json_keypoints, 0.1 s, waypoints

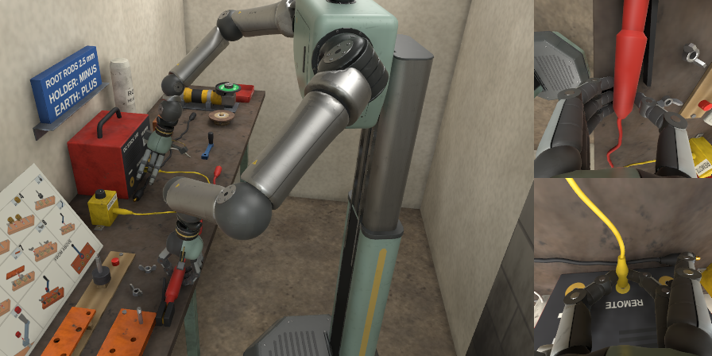R 579 -343 55, 34 -1 -94, 17 98 5, 9, tips 0 -15 144, 23 84 143, 0 12 145, -23 77 145. L 453 157 23, 20 -8 -98, 97 -13 21, 26, tips 0 24 145, 23 -20 146, 0 -20 146, -23 -18 146. Base. Camera 329 1098 900, -9 -85 -53, -100 9 3
{"right": {"points": [537.6, -342.2, 167.5, 576.4, -357.7, 54.0, 581.2, -328.8, 55.5], "thumb": [0.0, -15.2, 143.6], "index": [23.0, 83.9, 143.2], "middle": [0.0, 11.8, 145.5], "ring": [-23.0, 77.2, 145.4]}, "left": {"points": [428.9, 166.7, 140.5, 474.9, 153.7, 28.1, 430.5, 159.8, 18.5], "thumb": [0.0, 23.7, 144.8], "index": [23.0, -19.6, 145.9], "middle": [0.0, -19.9, 146.2], "ring": [-23.0, -18.5, 146.1]}, "base": [0.0, 0.0, 0.000]}

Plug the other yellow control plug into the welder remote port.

{"right": {"points": [542.5, -343.2, 168.3, 581.6, -353.9, 55.0, 584.7, -333.8, 55.9], "thumb": [0.0, 19.5, 120.8], "index": [23.0, 88.6, 139.9], "middle": [0.0, -37.1, 104.6], "ring": [-23.0, 76.8, 145.2]}, "left": {"points": [429.5, 166.0, 141.2, 467.8, 154.3, 27.0, 437.7, 158.4, 20.7], "thumb": [0.0, 0.7, 135.8], "index": [23.0, -7.5, 141.1], "middle": [0.0, -5.5, 141.4], "ring": [-23.0, -8.4, 142.9]}, "base": [0.1, 0.0, 0.000]}
